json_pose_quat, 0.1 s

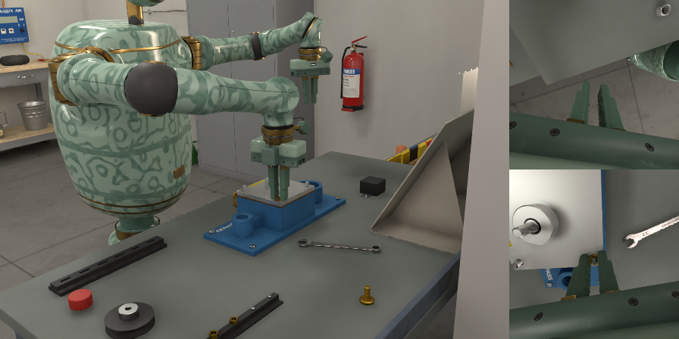R 477 -143 98, -1 0 -100, 98 -20 0, 12. L 418 361 212, 0 0 -100, -80 -59 0, 13. Base. Camera 799 -1126 491, -34 89 -31, 94 35 -4
{"right": {"position": [0.477, -0.143, 0.098], "rotation": [0.001, -0.774, -0.633, 0.003], "gripper": 0.012}, "left": {"position": [0.418, 0.361, 0.212], "rotation": [0.002, 0.893, -0.451, 0.000], "gripper": 0.013}, "base": [0.000, 0.000, 0.000]}

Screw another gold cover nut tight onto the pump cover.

{"right": {"position": [0.478, -0.143, 0.098], "rotation": [-0.003, -0.902, -0.431, 0.001], "gripper": 0.000}}
